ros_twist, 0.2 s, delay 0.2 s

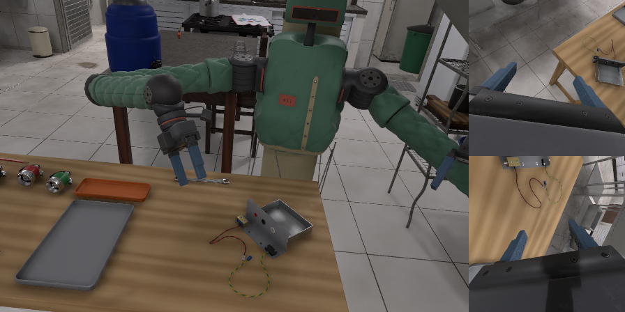R 806 -209 173, 44 48 -76, 44 63 64, 80. L 798 354 243, 62 -44 -65, -63 -77 -9, 110. Camera 1420 5 621, -84 -16 -51, -22 97 6

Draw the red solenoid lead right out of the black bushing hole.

finished: true
